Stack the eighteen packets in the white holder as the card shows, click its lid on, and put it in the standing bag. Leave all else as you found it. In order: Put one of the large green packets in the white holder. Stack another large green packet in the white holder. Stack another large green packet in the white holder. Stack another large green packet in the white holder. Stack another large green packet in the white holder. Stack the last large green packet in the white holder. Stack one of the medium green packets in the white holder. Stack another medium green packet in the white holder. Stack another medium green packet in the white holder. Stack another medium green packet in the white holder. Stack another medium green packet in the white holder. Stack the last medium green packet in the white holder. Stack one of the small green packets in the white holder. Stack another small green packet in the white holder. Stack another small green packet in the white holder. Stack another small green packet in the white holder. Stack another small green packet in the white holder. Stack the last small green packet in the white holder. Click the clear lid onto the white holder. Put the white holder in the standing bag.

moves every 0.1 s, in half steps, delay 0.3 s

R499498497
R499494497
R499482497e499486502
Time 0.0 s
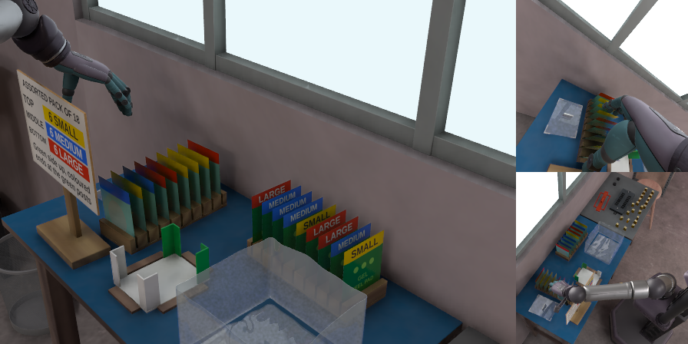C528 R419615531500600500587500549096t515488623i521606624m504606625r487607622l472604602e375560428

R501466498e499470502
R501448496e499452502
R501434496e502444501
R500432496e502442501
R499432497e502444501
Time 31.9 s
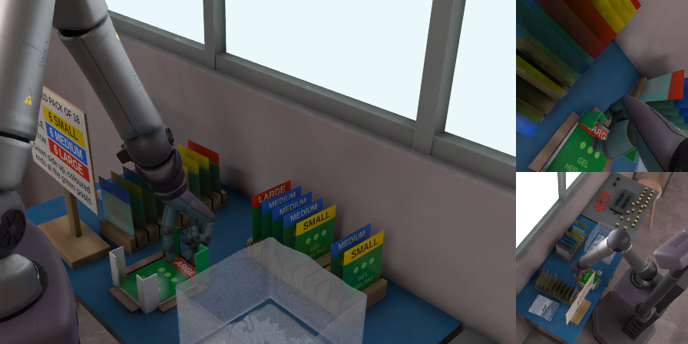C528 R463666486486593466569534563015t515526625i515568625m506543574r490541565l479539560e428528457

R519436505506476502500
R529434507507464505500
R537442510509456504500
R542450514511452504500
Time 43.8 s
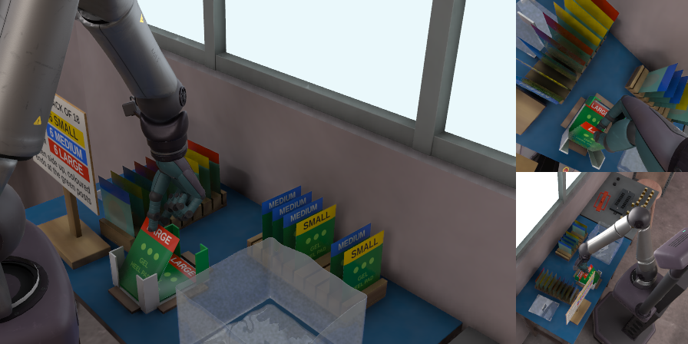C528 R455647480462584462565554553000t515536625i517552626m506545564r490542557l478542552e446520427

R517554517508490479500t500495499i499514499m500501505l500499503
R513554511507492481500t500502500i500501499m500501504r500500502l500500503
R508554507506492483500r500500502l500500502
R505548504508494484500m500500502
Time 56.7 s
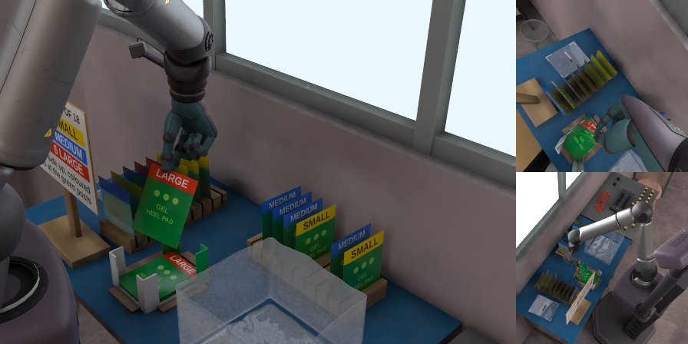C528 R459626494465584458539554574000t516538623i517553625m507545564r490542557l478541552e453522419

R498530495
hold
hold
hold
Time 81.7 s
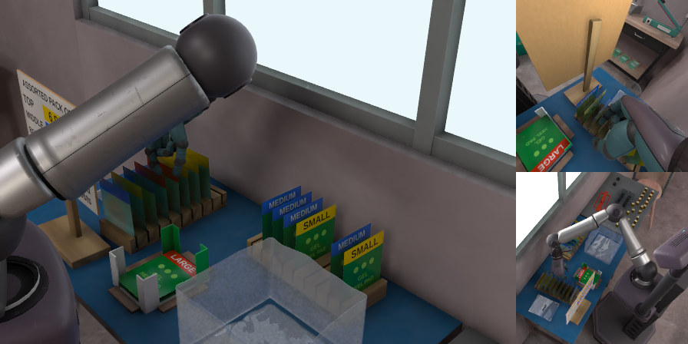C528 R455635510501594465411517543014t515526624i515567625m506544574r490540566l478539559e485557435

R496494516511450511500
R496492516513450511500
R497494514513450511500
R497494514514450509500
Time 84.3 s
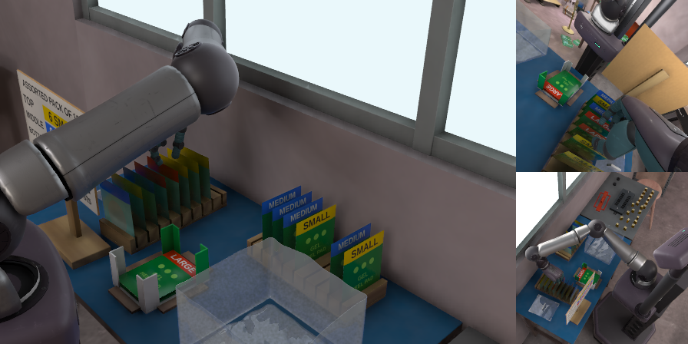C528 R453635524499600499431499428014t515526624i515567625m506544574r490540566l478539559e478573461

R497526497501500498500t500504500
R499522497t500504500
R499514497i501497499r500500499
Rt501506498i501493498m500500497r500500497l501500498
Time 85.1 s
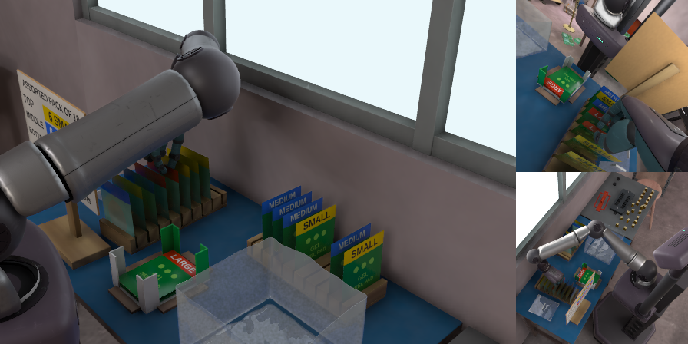C528 R453641524500600500431500428000t515536624i516555625m506544574r490540565l478539559e479574461

Rm500500497r500500497l500500498
Rt501504499m500500497r500500497l500501498
Rt501505499i501495499m500500497l501501498
Rm500500497r500501498l500501498
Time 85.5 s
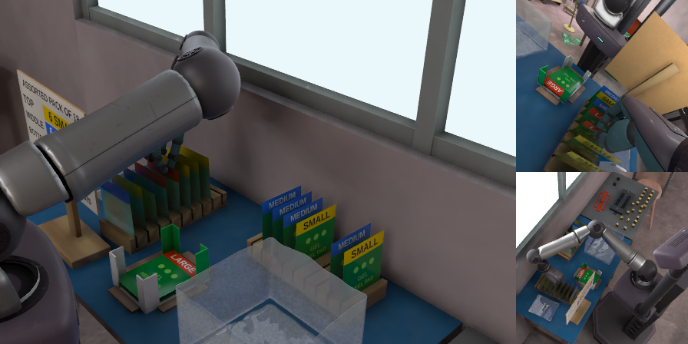C528 R453641524500600500431500428000t515538624i517554625m506544570r490540562l479540556e479574461

R499496497m500500497r500501498l500501498
R499486497t500506498i500494498
R499470497r500501499
R499442497
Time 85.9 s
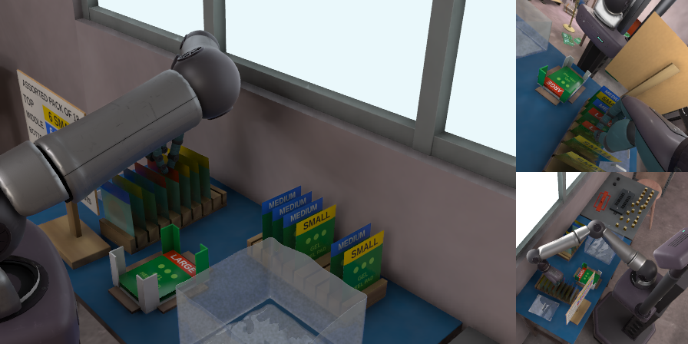C528 R453641524500600500431500428000t515539624i517553625m506544566r490541559l479541554e479574461

R505420493500502500500
R526414471500506500500
R552422447498510499500e522460442
R577438422497516497500e533458420
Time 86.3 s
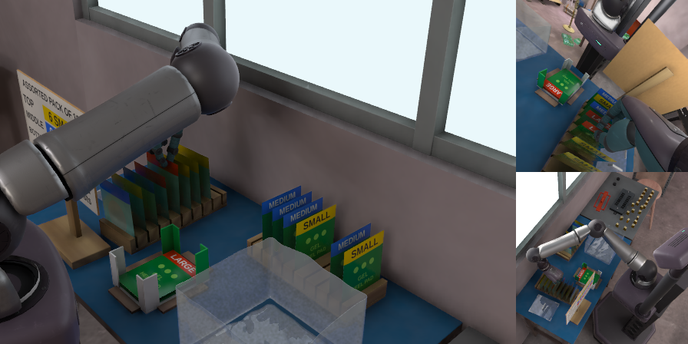C528 R453636524500600500431500428000t515539624i516553625m506544565r490542558l478541553e478572461

R591454408495518496500e527448412
R590464406493526495500e521446412
R580472413491532495500
R552480436490538492500
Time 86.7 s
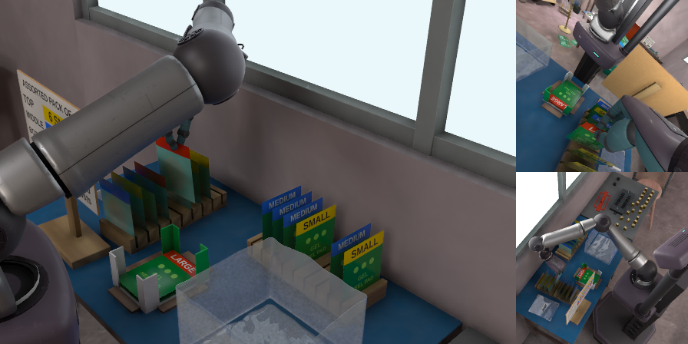C528 R461624517501600499427500432000t515539624i516553625m506544565r490542558l478541553e480566453

R523488462490544492500
R501492481489548489500
R492494488489550489500
R488496491489550489500
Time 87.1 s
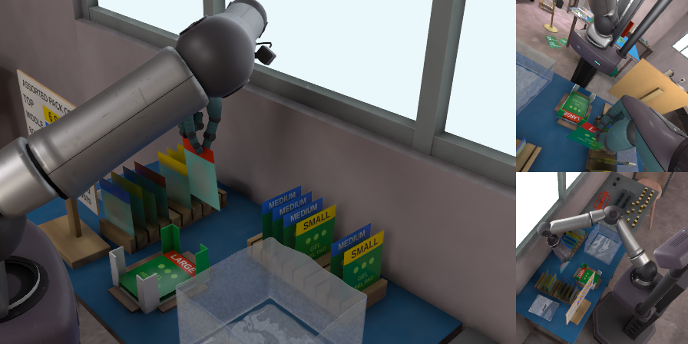C528 R473620504504600494416500446000t515539624i516553625m506544565r490542558l478541553e483558440

R488496491488550491500
R488496491488550491500
R488496491488550491500
R488496491489550489500
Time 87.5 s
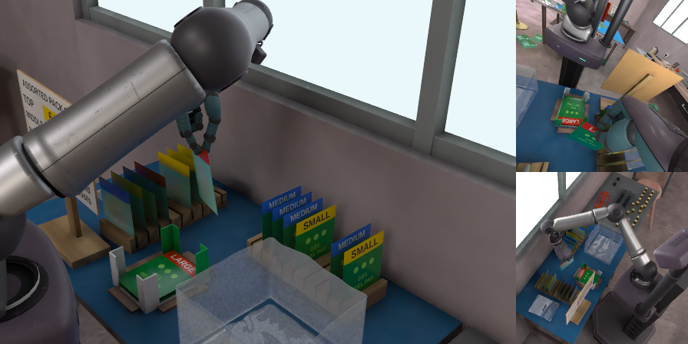C528 R472619502507599487405503470000t515539624i516553625m506544565r490542558l478541553e483554435

R490494492489550489500
R490496492489550489500t502506498r499501499l500500499
R490496494488550491500
R488496493490550492500
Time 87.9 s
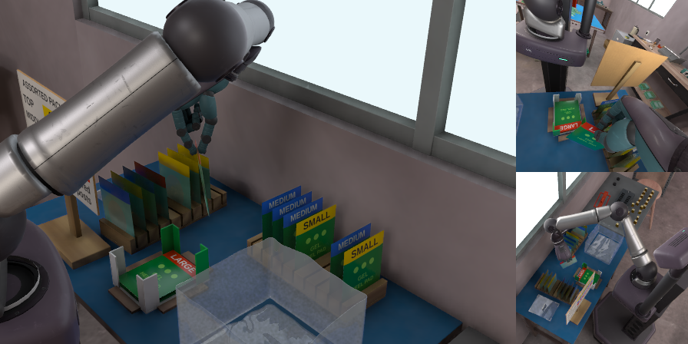C528 R470619501507597478400507497000t515539624i516553625m506544565r490542558l478541553e481550432

R488496491490552492500
R488496491491552490500
R488496491489550489500
R490498492489550489500e478472479
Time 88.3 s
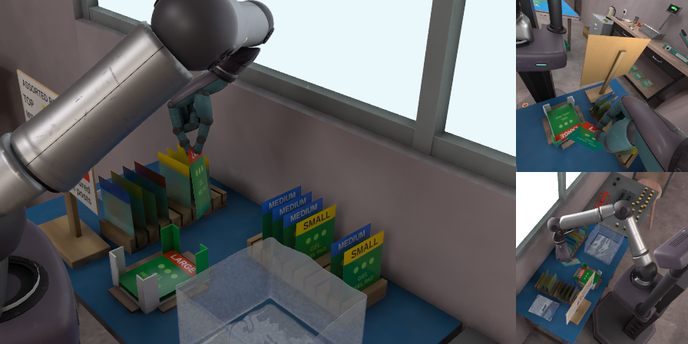C528 R469618500505595470404512523000t515539624i516553625m506544565r489542557l478541552e479545429

R490500492489550489500
R490500492489550489500
R491500490489550489500
R491502490488550491500
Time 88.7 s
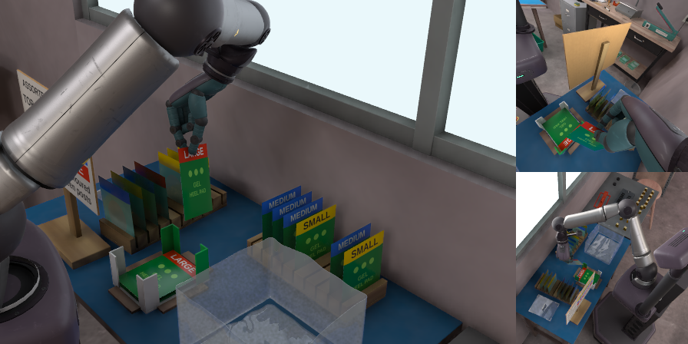C528 R467618499501593464414520548000t515539624i516553625m506544565r489542557l478541552e475540425

R491504490488550491500
R490506492489550489500
R490506492489550489500
R491506490489550489500
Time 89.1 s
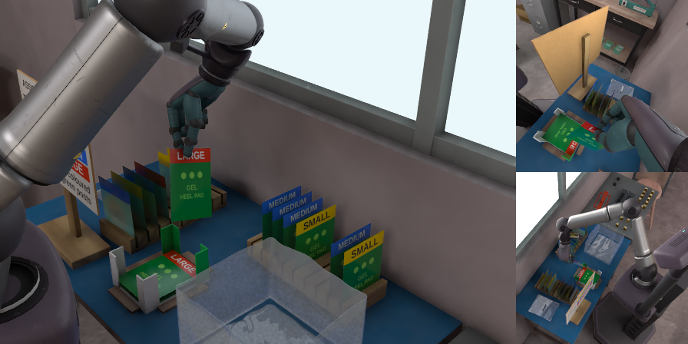C528 R466618497495591458432528568000t515539624i516553625m506544565r489542557l478541552e471535422

R491508490491550490500
R491508490491550490500
R491510490489550489500
R491508490489550489500
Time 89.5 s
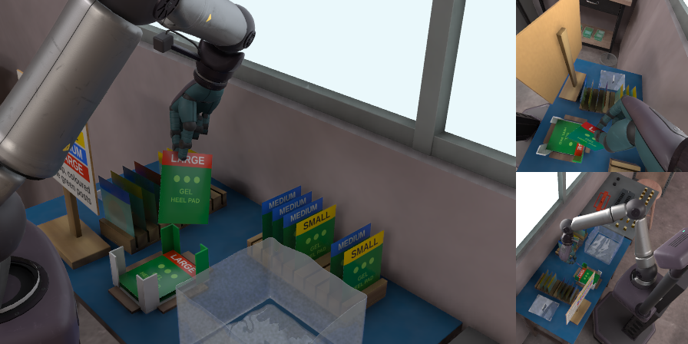C528 R464619496488588455454536581000t515539624i516553625m506544565r489542557l478541552e465530421

R491508490489550489500
R491508490489550489500
R489508489488550491500
R489510489488550491500
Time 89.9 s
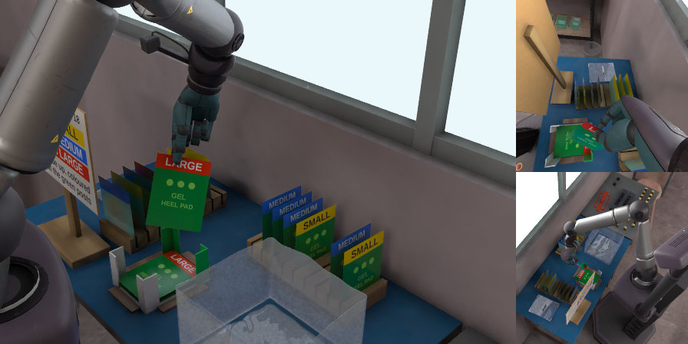C528 R462621495480586454480543588000t515539624i516553625m506544565r489542557l478541552e458525420

R492510488489550489500
R491508490489550489500
R492508488489550489500
R492508488489550489500
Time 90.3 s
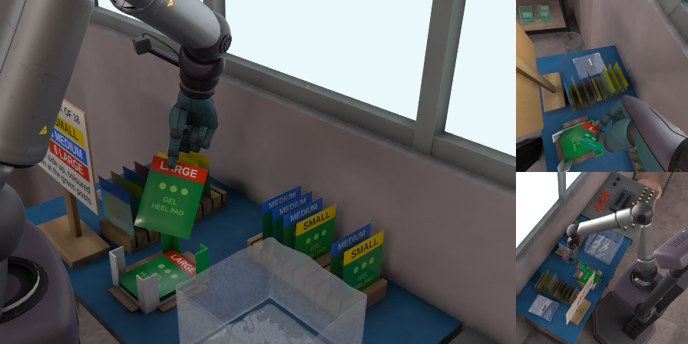C528 R460623494472585455507549587000t515539624i516553625m506544565r489542557l478541552e451521421

R492512488489550489500
R491524490491546490500
R491538490490540492500
R495544492494528493500
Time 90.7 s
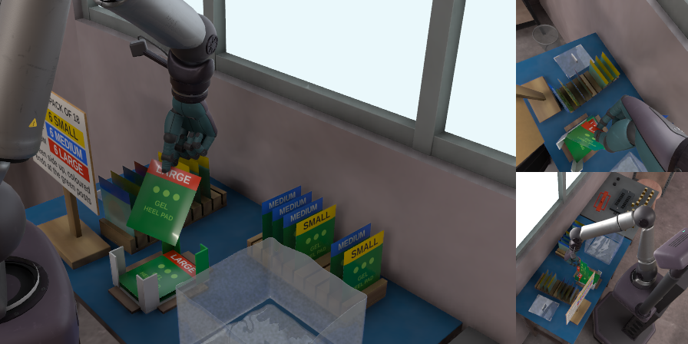C528 R459624493465584458533553578000t515539624i516553625m506544565r489542557l478541552e444519422

R496544494
R498530495499508497500
hold
hold
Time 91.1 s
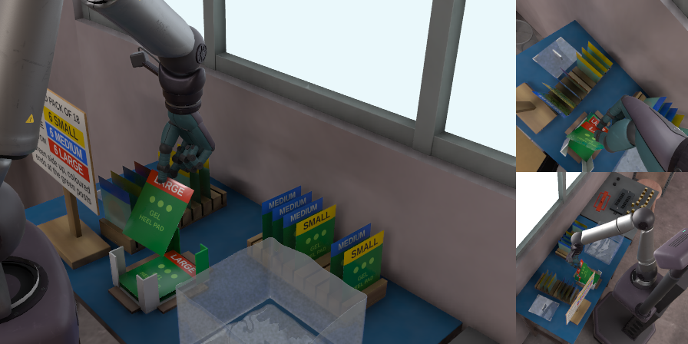C528 R458630492460583462550555567000t515539624i516553625m506544565r489542557l478541552e442518424

R499500497
hold
hold
R506506490504502500500
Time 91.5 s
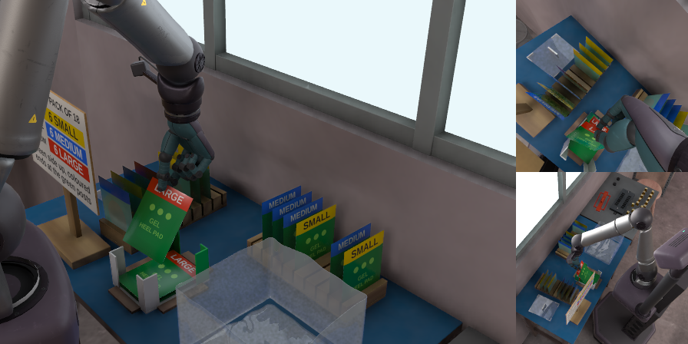C528 R458633492459583463552555566000t515539624i516553625m506544565r489542557l478541552e443519426

R512514479509504499500
R520528465
R524536455
R516538457
R505532464
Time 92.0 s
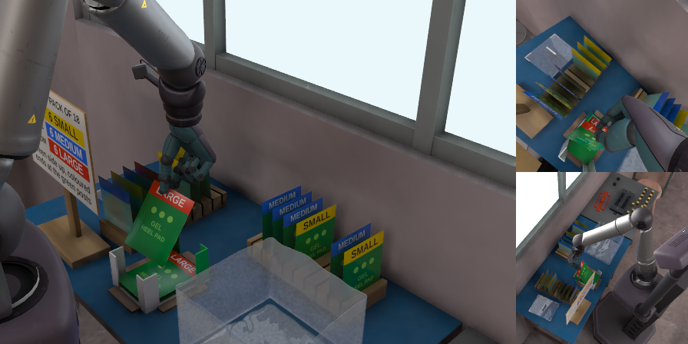C528 R459634490459584465553553566000t515539624i516553625m506544565r489542557l478541552e443519425

R494522472
R485512477
R479504483
R475500488
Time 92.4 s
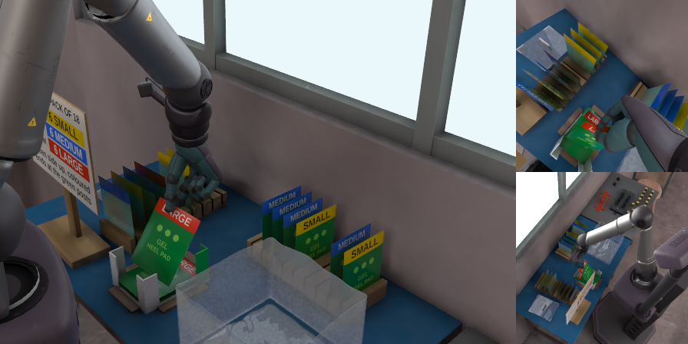C528 R461640484459585467553552567000t515539624i516553625m506544565r489542557l478541552e445519424

R475500488501502498500
R478502485497506497500
R483504483494514493500
R487506484489522489500
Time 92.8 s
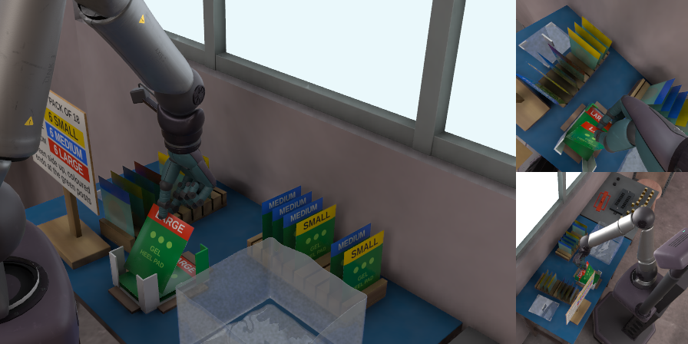C528 R458641482459585467554552567000t515539624i516553625m506544565r489542557l478541552e443518423

R491508486487526489500
R492508488487524489500
hold
R498502495496508494500
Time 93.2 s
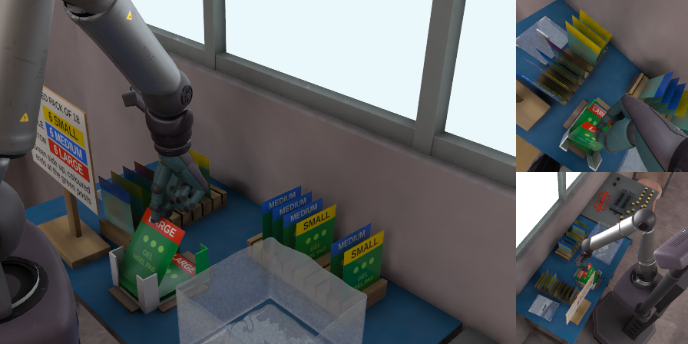C528 R456642480460585467560552560000t515539624i516553625m506544565r489542557l478541552e440517424

hold
hold
hold
hold
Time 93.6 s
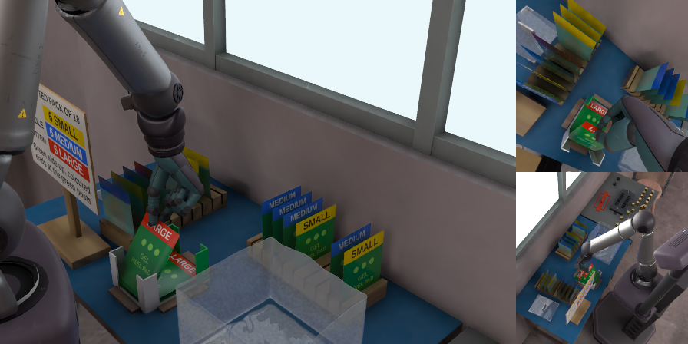C528 R455643479460585466568552552000t515539624i516553625m506544565r489542557l478541552e437517426

R496506499501498498500t501505499
R496512499501496496500t500502499i500497499
R502522505501492492500t500499500i500501500
R513530511502490488500t500498500i500503500
R518540515503488486500t500495500i499505500
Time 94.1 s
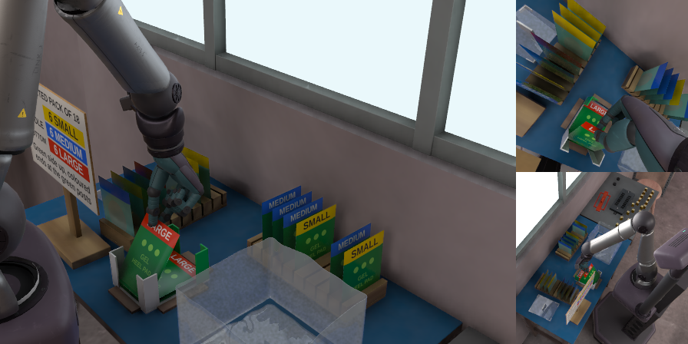C528 R455644479461586466568551553000t515539624i516553625m506544565r489542557l478541552e437517427

R520544521503488486500t500487500i498514500m500500502r500500502l500499502
R520548521504490484500t500490500i499512500r500500504l501498503
R517552517504490484500m500499507r500500504l500499502
R515556512506492485500r500500504l501498503
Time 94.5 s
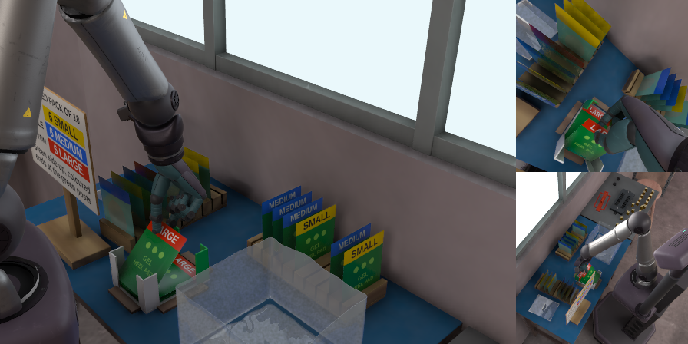C528 R457649481468588465568547557001t515535624i516557625m506544565r489542557l478541552e438518431

R510554508505492487500m500500505r501498504l501498503
R507548505507494488500m500500502r500498504e485522563
R506540502506496490500m500500502l501500502e476518557
R505528504e481516544
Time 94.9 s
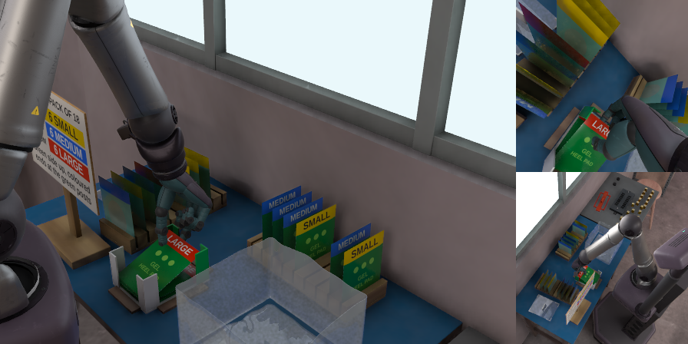C528 R460657484477591466568540561014t515526624i515568625m506543571r490542562l478539556e440522440

R509518505504500495500r500500501l500501501e490514531
R512510509m500501501
R514502509504500495500l500501501
R510488508
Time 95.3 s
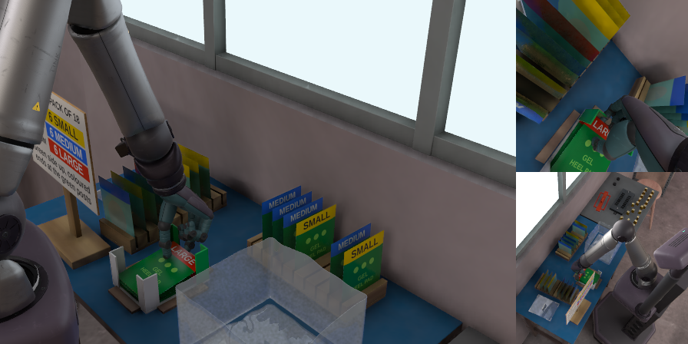C528 R461664485482593467569535563014t515526624i515568625m507543573r490540566l479538558e437525449

R504472506501496498500
R503452508502486501500
R503440510501474503500
R502440516502462505500
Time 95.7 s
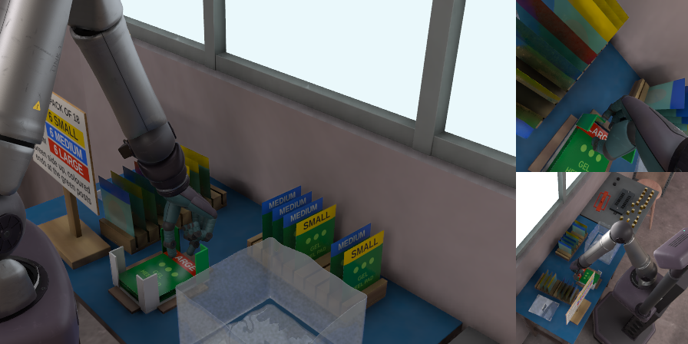C528 R463664487484594469569533564015t515526624i515568625m507544574r490540566l479539559e436526451

R503448520503454508500
R502458522503450508500
R503462525503448508500
R501466524503448508500
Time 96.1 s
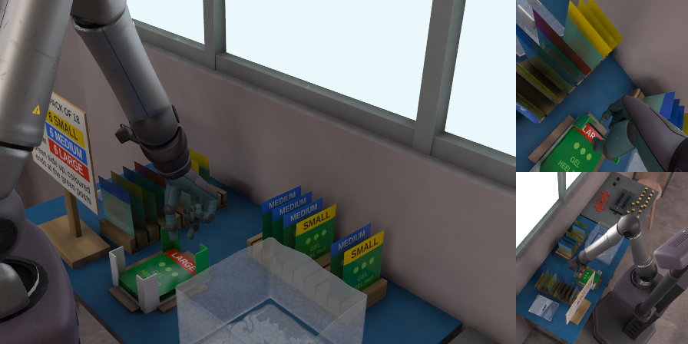C528 R464656489487594467559533573015t515526624i515568625m507544574r490540566l479539559e440522442

R503466525505448508500
R502466522505448508500
R504464523505448508500
R504464523503446508500
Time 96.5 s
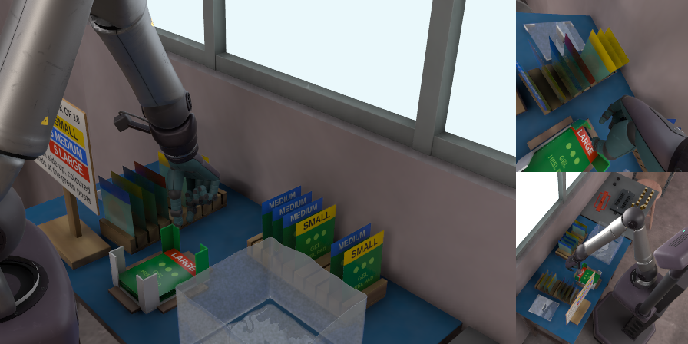C528 R465650493493594466535534587015t515526624i515568625m507544574r490540566l479539559e448522432

R502464522503446508500
R504464523503446508500
R504464523503448508500
R504466523503448508500e563546475
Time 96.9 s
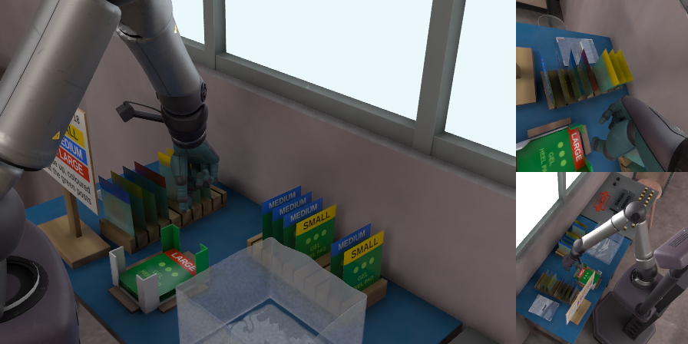C528 R465645497498594467507533594015t515526624i515568625m507544574r490540566l479539559e458526425

R502466522503448508500
R502468522503448508500
R502468522503448510500
R498470521503448510500
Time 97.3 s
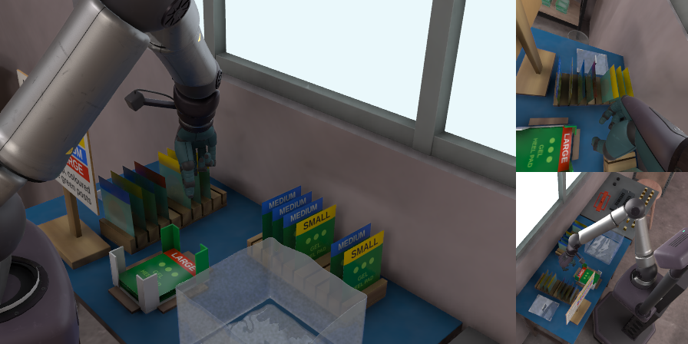C528 R466639501504595468479532592015t515526624i515568625m507544574r490540566l479539559e467531420

R498470521503448510500
R495474518503448508500
R494476517503448508500
R490482515503448508500
